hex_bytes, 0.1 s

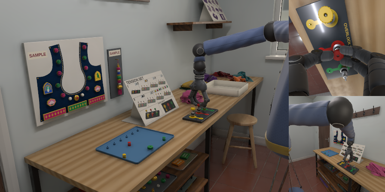R 338 514 1596, 1 100 -1, -57 1 82, 13, tips 0 -19 157, 15 15 160, -15 19 160. Camera 581, -1 26 96, 100 4 0

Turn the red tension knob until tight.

801800800800800800FFF8007B381A80082681A80084D826
